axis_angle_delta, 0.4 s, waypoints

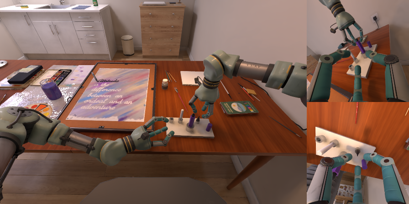R 554 -222 848, -1 0 -100, -23 -97 0, 33, tips 0 -25 147, 22 12 146, -21 12 147. L 459 -56 849, 45 -89 0, -89 -45 0, 44, tips 0 30 147, 26 -15 147, -26 -15 146. Base. Head 0 42. Camera 110 0 1310, 74 0 -67, 0 -100 0

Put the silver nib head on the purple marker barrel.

right position: 0.1 0.2 -6.5; rotation: 0.07 -0.38 0.92 0.5; gripper: 3.3; thumb: 0.0 0.0 0.0; index: 0.0 0.0 0.0; middle: 0.0 0.0 0.0
left position: 0.0 0.0 0.0; thumb: 0.0 0.0 0.0; index: 0.0 0.0 0.0; middle: 0.0 0.0 0.0
base: 0.0 0.0 0.0
